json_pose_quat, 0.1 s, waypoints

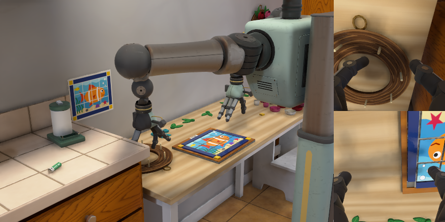R 401 -154 815, 0 0 -100, -12 99 0, 116, tips 0 -68 146, 23 102 130, 0 65 147, -23 99 132. L 380 385 821, 1 -2 -100, -12 99 -2, 60, tips 0 39 145, 23 -101 131, 0 -38 147, -23 -102 129. Base. Camera -686 1192 1410, 72 -62 -32, -66 -75 -3
{"right": {"position": [0.401, -0.154, 0.815], "rotation": [0.000, 0.062, -0.998, 0.000], "gripper": 0.116, "thumb": [0.000, -0.068, 0.146], "index": [0.023, 0.102, 0.130], "middle": [0.000, 0.065, 0.147], "ring": [-0.023, 0.099, 0.132]}, "left": {"position": [0.380, 0.385, 0.821], "rotation": [0.004, -0.058, 0.998, -0.008], "gripper": 0.060, "thumb": [0.000, 0.039, 0.145], "index": [0.023, -0.101, 0.131], "middle": [0.000, -0.038, 0.147], "ring": [-0.023, -0.102, 0.129]}, "base": [0.000, 0.000, 0.000]}

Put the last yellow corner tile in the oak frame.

{"right": {"position": [0.413, -0.206, 0.816], "rotation": [0.000, 0.067, -0.998, -0.001], "gripper": 0.089, "thumb": [0.000, -0.056, 0.145], "middle": [0.000, 0.048, 0.146], "ring": [-0.023, 0.103, 0.129]}, "left": {"position": [0.380, 0.384, 0.821], "rotation": [0.008, -0.058, 0.998, -0.007], "thumb": [0.000, 0.041, 0.145], "index": [0.023, -0.102, 0.129]}}
